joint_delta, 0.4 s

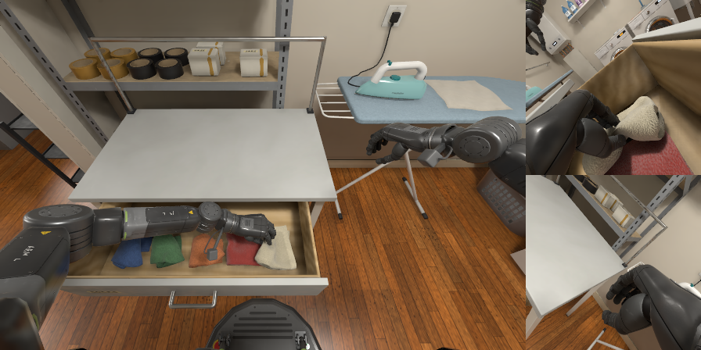R joints 43 74 -40 110 77 -45 3, 494 -318 974, 21 12 -97, 86 46 24, 18, tips 15 31 125, 21 63 126, 4 63 125, -13 63 122, -27 65 109. L joints 57 33 -102 86 -33 22 78, 353 -15 711, -1 -41 -91, 1 91 -41, 8, tips 17 -30 125, 22 -54 127, 4 -53 126, -13 -52 121, -28 -49 109. Torso joints 300. Base. Head 0 49. Camera 87 -2 1386, 63 0 -77, 0 -100 0

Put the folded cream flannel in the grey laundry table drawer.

R500500500500500500500499t500500500i500499500m500500500r500501500l499500500 L526488452491484477528492t500477492i498513495m500506497r500501500l500499500 B500500500
